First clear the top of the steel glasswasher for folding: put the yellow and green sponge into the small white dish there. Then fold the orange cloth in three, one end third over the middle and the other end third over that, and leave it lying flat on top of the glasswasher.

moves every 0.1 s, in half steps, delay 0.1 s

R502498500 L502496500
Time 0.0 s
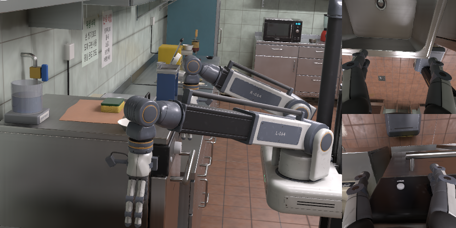C515 R523640721500600501487501401126t500425646i512574647m488574647e546589723 L486641549499600500513500599126t500575645i512426647m488426647e505586565

R502492500 L502492500
R502478500e500480500 L501478502e500480500
R501462502e500462500 L501460502e500464500
R501450502e500452500 L501448502e500452500
R501452502e500454500 L502452500e500454500
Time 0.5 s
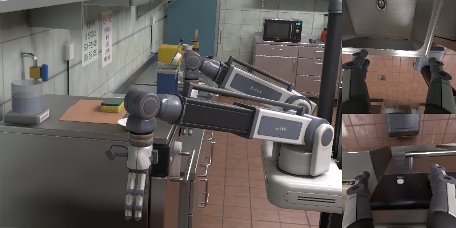C515 R523635721500600501487501401126t500425646i512574647m488574647e546584723 L486635549499600500513500599126t500575645i512426647m488426647e505581565

R502460500e500460500 L502458500e500462500
R502476500 L502474500
hold
hold
hold
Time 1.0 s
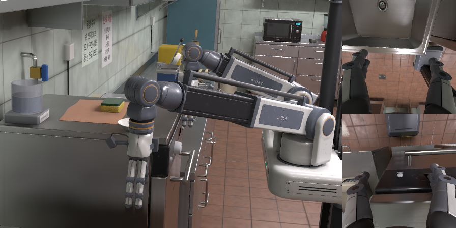C515 R523629721500600501487501401126t500425646i512574647m488574647e546577723 L486629549500600500513500599126t500575645i512426647m488426647e505574565

hold
R502492500t500501500i500499500m500499500
R502474500501500504500t500505500i500495500m500495500
R504454501500500510500
R504432499501500515500t500502500i500501500m500501500
R502418499502500517500t500507502i500495501m500495501
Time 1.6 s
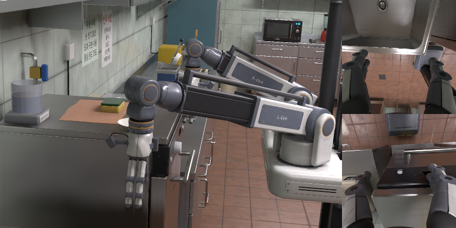C515 R523624721497600501487500401123t500429646i512569647m488569647e547573723 L486629549500600500513500599126t500575645i512426647m488426647e505574565

R493412494502500519500t500501500i500498500m500498500
R482416491502498519500t500507502i500494502m500494502
R455432483501498513500t500498499i500502499m500502499
R428452476501500506500t500505501i500496501m500496501
R408472473t500512502i500491502m500491502
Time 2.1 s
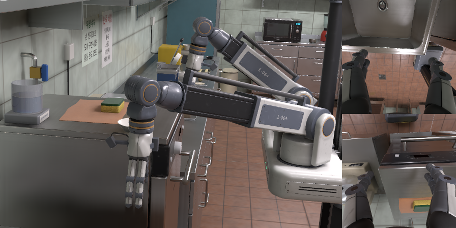C515 R518603718482598502488500401115t500434647i512566648m488566648e549557721 L486629549499600500513500599126t500575645i512426647m488426647e505574565

R402484472500500502500t500497499i500502499m500502499
R400490471
R402490470
R402490472499500504500
R402490472
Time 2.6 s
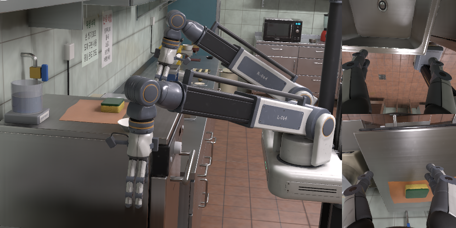C515 R492599711481598502488500401118t500432646i512567647m488567647e525551713 L486629549499600500513500599126t500575645i512426647m488426647e505574565

R406490473
R412490474
R425490478501498502500
R439492481
R458492488500500502500
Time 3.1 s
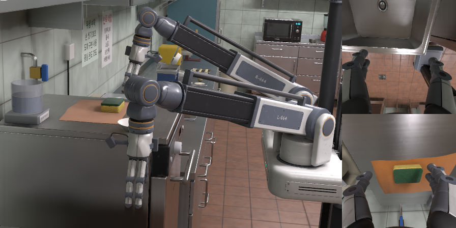C515 R468597704480598502488500401120t500431646i512568647m488568647e502548707 L486629549499600500513500599126t500575645i512426647m488426647e505574565

R471494493
R486496499
hold
hold
hold
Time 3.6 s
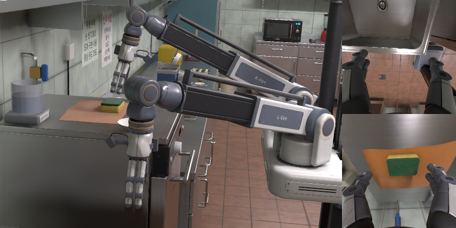C515 R460596701480598502488500401120t500431646i512568647m488568647e496547705 L486629549500600500513500599126t500575645i512426647m488426647e505574565

hold
hold
R505494503
hold
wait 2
R491510496500500498500t500501500
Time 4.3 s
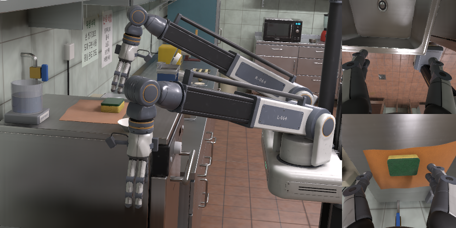C515 R461596702480598502488500401120t500431646i512568647m488568647e496547705 L486629549500600500513500599126t500575645i512426647m488426647e505574565

R480524491499500496500t500508501i500495501m500495501
R476536490499500496500t500503500i500497500m500497500
R481540493t500507501i500494501m500494501
R491540496500500498500t500498499i500500499m500500499
R496536499t500505501i500496501m500496501
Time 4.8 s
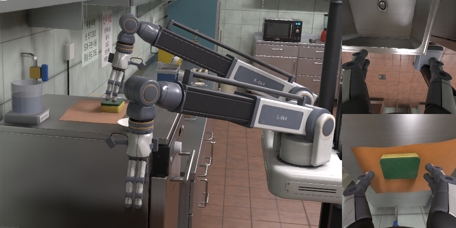C515 R456604700482598502488500401109t500437647i512563647m488563647e490552703 L485629549500600500513500599126t500575645i512426647m488426647e505574565

R500528500t500496499i500502499m500502499
R503522503t500497499
R503510503
hold
hold
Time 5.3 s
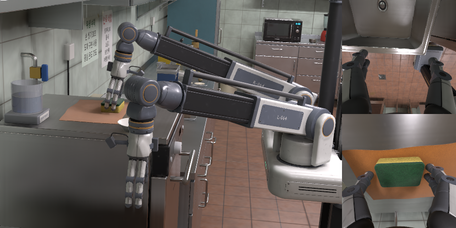C515 R455611699483598502488500401114t500434645i512565646m488565646e490559703 L486629549500600500513500599126t500575645i512426647m488426647e505574565

hold
Rt500510500i500491500m500491500
Rt500514500i500488500m500488500
Ri500488500m500488500
Rt500506500i500490500m500490500
Rt500503500i500494500m500494500
Rt500505500i500495500m500495500
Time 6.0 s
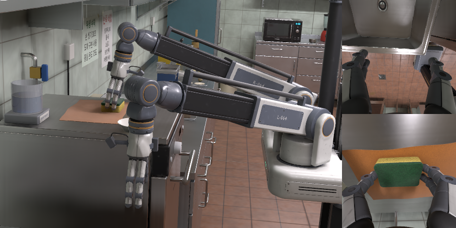C515 R455611699483598502488500401089t500446645i512552646m488552646e490559703 L486629549500600500513500599126t500575645i512426647m488426647e505574565

Rt500500501i500495500m500495500
Rt500513501i500485500m500485500
Rt500526498i500476498m500476498
Rt500529496i500476497m500476497
R502488500t500520497i500482498m500482498
